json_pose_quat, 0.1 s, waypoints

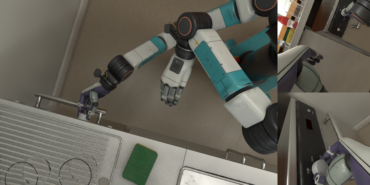R 863 -192 646, 70 71 0, 55 -55 -63, 31, tips 16 22 122, 21 69 123, 4 68 123, -13 62 119, -28 65 108. L 541 -115 740, -2 41 -91, -92 -38 -15, 93, tips 15 10 122, 21 -103 119, 4 -105 123, -13 -106 119, -28 -102 98. Camera 691 -86 1501, -5 -9 -99, -87 50 0
{"right": {"position": [0.863, -0.192, 0.646], "rotation": [0.473, -0.708, -0.038, -0.523], "gripper": 0.031, "thumb": [0.016, 0.022, 0.122], "index": [0.021, 0.069, 0.123], "middle": [0.004, 0.068, 0.123], "ring": [-0.013, 0.062, 0.119], "little": [-0.028, 0.065, 0.108]}, "left": {"position": [0.541, -0.115, 0.740], "rotation": [0.170, -0.820, 0.532, 0.126], "gripper": 0.093, "thumb": [0.015, 0.010, 0.122], "index": [0.021, -0.103, 0.119], "middle": [0.004, -0.105, 0.123], "ring": [-0.013, -0.106, 0.119], "little": [-0.028, -0.102, 0.098]}}

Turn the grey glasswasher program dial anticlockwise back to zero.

{"right": {"position": [0.863, -0.191, 0.646], "rotation": [0.344, -0.681, -0.194, -0.616], "gripper": 0.016, "thumb": [0.015, 0.033, 0.119], "index": [0.021, 0.060, 0.121], "middle": [0.004, 0.064, 0.121], "little": [-0.028, 0.064, 0.108]}, "left": {"position": [0.542, -0.115, 0.740], "rotation": [0.172, -0.818, 0.534, 0.124]}}
